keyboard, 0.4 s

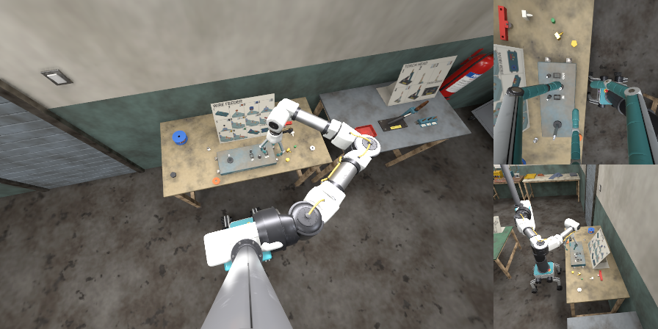R 142 938 450, 5 100 -2, -27 -1 -96, 69, tips 0 -41 200, 36 20 200, -36 20 200. Base. Camera 1191, 0 93 36, 100 0 0

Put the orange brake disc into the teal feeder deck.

> a102 f33 s17 q22 j1
